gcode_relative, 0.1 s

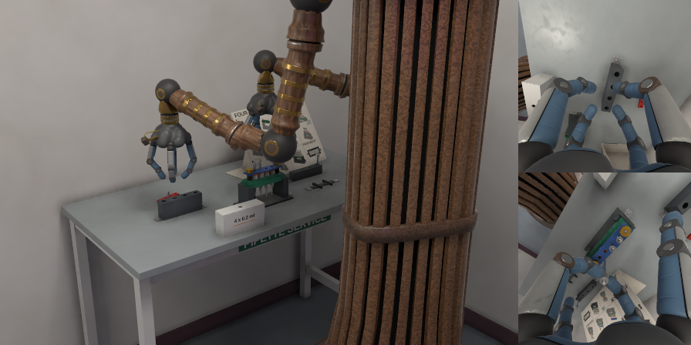R 433 288 229, 0 -1 -100, 94 33 -1, 10, tips 0 -15 162, 129 0 171, 0 15 162, -116 0 177. L 354 631 167, 0 0 -100, 15 99 0, 50, tips 0 35 179, 35 0 179, 0 -35 179, -35 0 178. Base. Camera -1631 800 909, 91 -21 -35, -23 -97 -1

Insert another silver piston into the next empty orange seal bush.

T1 G91 G1 X-0.4 Y0.8 Z-8.5 A0.1 B-0.2 C0.1 S0.0
T2 G91 G1 X0.0 Y0.0 Z0.0 A0.0 B0.0 C0.0 S50.6
